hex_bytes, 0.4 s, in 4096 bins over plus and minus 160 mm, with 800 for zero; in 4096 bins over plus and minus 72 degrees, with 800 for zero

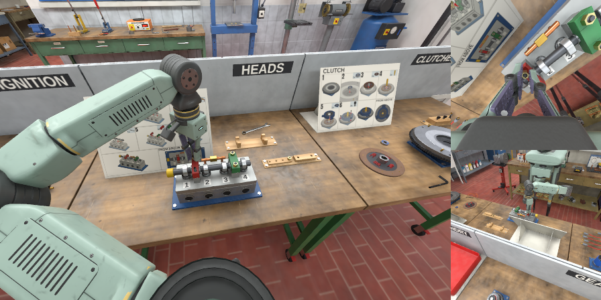R -98 386 380, -1 100 0, 82 1 -58, 11. Base. Head -10 44. Camera 544, 0 69 72, 100 0 0

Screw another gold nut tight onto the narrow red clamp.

7FD8017F47FD7F553DD21800800800800800
